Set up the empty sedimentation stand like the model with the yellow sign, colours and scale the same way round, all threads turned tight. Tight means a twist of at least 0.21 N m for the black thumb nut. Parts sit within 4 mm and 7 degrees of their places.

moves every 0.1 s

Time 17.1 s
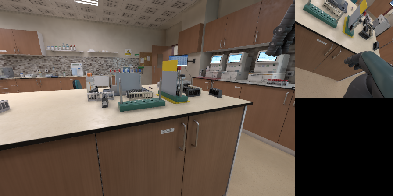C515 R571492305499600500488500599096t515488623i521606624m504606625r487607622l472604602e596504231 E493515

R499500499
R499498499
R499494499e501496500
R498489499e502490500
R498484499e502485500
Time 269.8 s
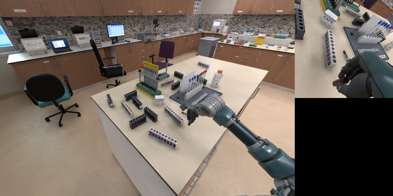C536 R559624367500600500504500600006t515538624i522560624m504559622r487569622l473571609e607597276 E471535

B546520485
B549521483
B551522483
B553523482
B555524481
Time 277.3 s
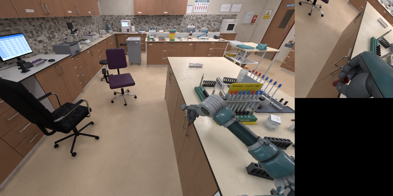C536 R560624367500600500504500600006t515538624i522560624m504559622r487569622l473571609e605598277 E471535

B525491493
B531488490
B536486488
B541484487
B545483486
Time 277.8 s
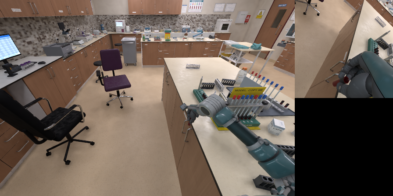C536 R560624367500600500504500600006t515538624i522560624m504559622r487569622l473571609e605597275 E471535

B549481484
B552479483
B555478482
B557478482
B558477481
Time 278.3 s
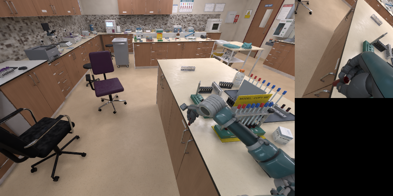C536 R560624367500600500504500600006t515538624i522560624m504559622r487569622l473571609e605597274 E471535

B558477481
B558477481
B558477482
B557477482
B554479482
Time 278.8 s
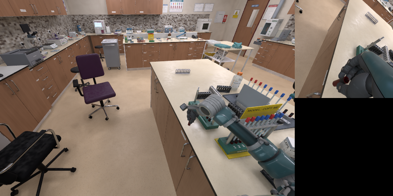C536 R560624367500600500504500600006t515538624i522560624m504559622r487569622l473571609e605597274 E471535

B551480483
B547482485
B543483486
B538485488
B534487489
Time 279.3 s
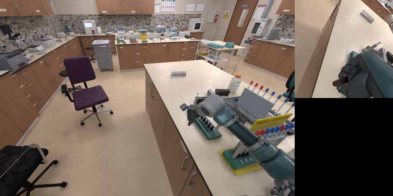C536 R560624366500600500504500600006t515538624i522560624m504559622r487569622l473571609e606597274 E471535

B528489491
B522492493
B515494495
B509497497
hold
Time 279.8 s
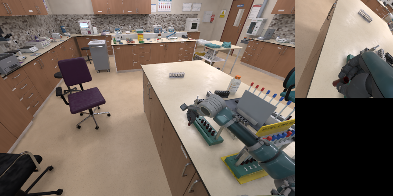C536 R560624366500600500504500600006t515538624i522560624m504559622r487569622l473571609e605597275 E471535

hold
R505501504500504500500
R511503511500507500500
R517506518500511500500
R521507522500514500500
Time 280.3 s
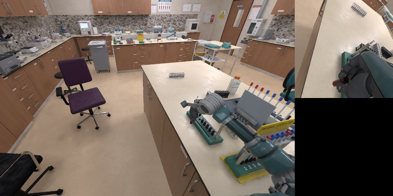C536 R565626372500600500516500599006t515538624i522560624m504559622r487569622l473571609e605597278 E471535

R525509526500517500500
R529509529501519500500
R532510531501520499500
R532511532501521499500
R532512532501521500500
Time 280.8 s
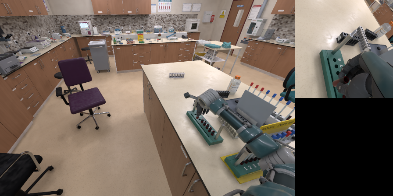C536 R581632389500600500550500587006t515538624i522560624m504559622r487569622l473571609e601593289 E471535

R531513530501521500500
R526516525500519500500
R520518518500516500500
R510520509501511499500
R502519501501505499500
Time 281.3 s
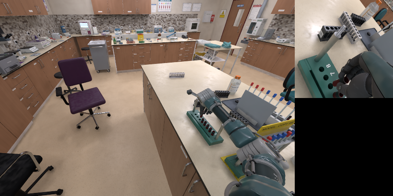C536 R592642400500600500572500570006t515538624i522560624m504559622r487569622l473571609e591597299 E471535

R499511498
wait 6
R500499498
hold
hold
hold
R499500498
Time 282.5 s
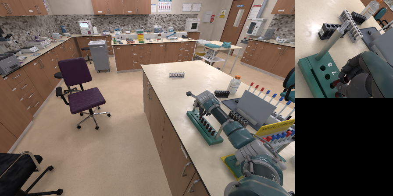C536 R592644400500600500572500570006t515538624i522560624m504559622r487569622l473571609e590598299 E471535

R499502498499501501500
R499504497498501501500
R499504498
R499505498
R499505498
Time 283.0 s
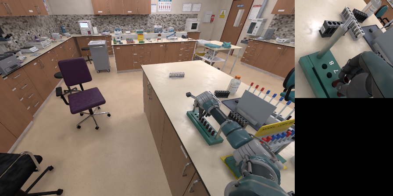C536 R592646400499600498572502569006t515538624i522560624m504559622r487569622l473571609e589599300 E471535

R500505497
R500505498
R499505498
R499505499
R500505498
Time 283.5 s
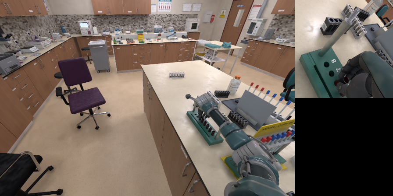C536 R592649400499600498572502569006t515538624i522560624m504559622r487569622l473571609e589601300 E471535

R500504498
R500504498
hold
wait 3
Rt500508497i500496498m500496498
R500498498t500502500i500499500m500499500
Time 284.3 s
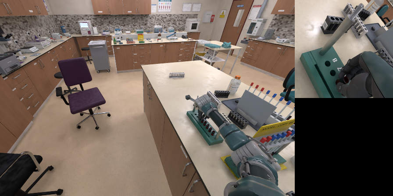C536 R592651400499600498572502569007t515538624i522560624m504559622r487569622l473571609e588601300 E471535

R500497498t500499500i500501500m500501500r500501500l500501500
R500495498t500499500i500502500m500502500r500502500l500502500
R499492498t500499500i500502500m500502500r500503500l500503500
R499488498t500498500i500503500m500503500r500503500l500503500
R497478495t500492500i500506501m500506501r500505500l500505500
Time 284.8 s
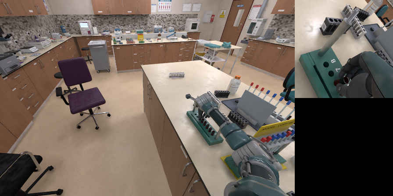C536 R592648400499600498572502569012t515536625i522563624m504562622r487572622l473573609e589600299 E471535

R494468489t500491500i499507501m500507502r500502500l500503500
R489461478t500492500i499504501r500499500l500499500
R485459469m500502502r500496500l500497500
R483459464500499500500i500499500m500499501r500496500l500496500e522483483
R482461462i500499500m500499501r500496500l500496500e519484484
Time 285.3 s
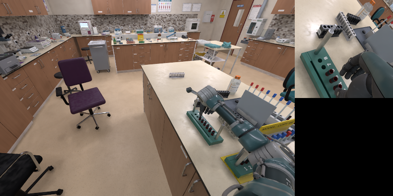C536 R586629388499600499572501569027t515526625i521568625m504568625r487571622l472573609e598593293 E471535

R481462462
R481463463
R485468469
R489476475
R494487485
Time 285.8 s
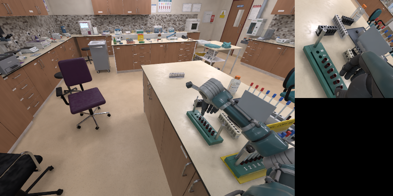C536 R578612372499600499572501569027t515526625i521568625m504568625r487568622l472570609e603591288 E471535

R497495494
hold
hold
hold
B497501501
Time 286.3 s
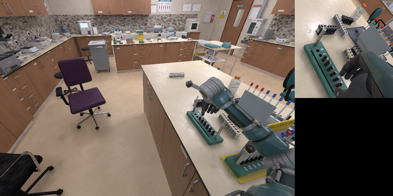C536 R578611371499600499572502569027t515526625i521568625m504568625r487568622l472570609e603591288 E471535

B490502503
B480504505
B471505507
B464507508
B458508510
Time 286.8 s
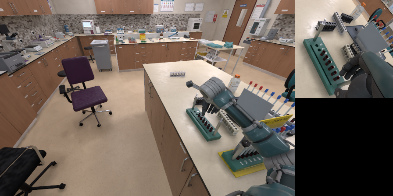C536 R578611370499600499572502569027t515526625i521568625m504568625r487568622l472570609e603591287 E471535

B452510512
B447511514
B443511514
R500499498 B440512515
B437512516
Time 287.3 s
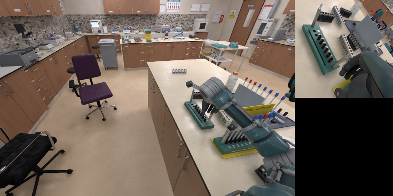C536 R578611370499600499572502569027t515526625i521568625m504568625r487568622l472570609e603591287 E471535

B436512516
B436512516
B437513516
B438512516
B441511515
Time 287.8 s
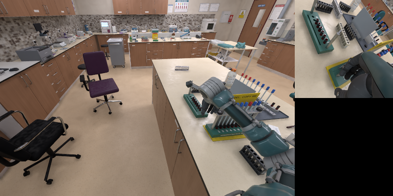C536 R578611371499600499572502569027t515526625i521568625m504568625r487568622l472570609e603591288 E471535

B445511514
B450510512
B455509511
B462507510
B469506508
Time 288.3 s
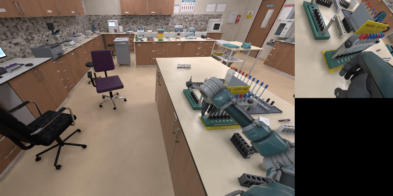C536 R578611371499600499572502569027t515526625i521568625m504568625r487568622l472570609e603591289 E471535

B477505506
B484504504
B492502502
B497499501
B498496501
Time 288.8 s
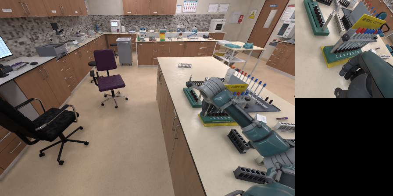C536 R578611371499600499572502569027t515526625i521568625m504568625r487568622l472570609e603591289 E471535

B495493502
B492490503
B489487504
B487483505
B485480506
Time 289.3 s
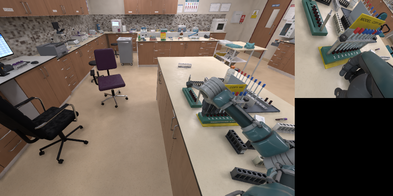C536 R578611371499600499572502569027t515526625i521568625m504568625r487568622l472570609e603591288 E471535

B482477506
B480475507
B478472508
B476469510
B474466510
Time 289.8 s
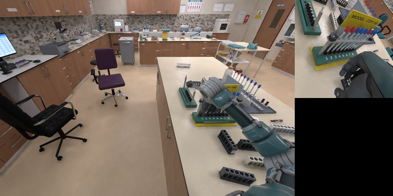C536 R578611371499600499572502569027t515526625i521568625m504568625r487568622l472570609e603591288 E471535

B473464511
B471462511
B469460512
B468458512
B467457513
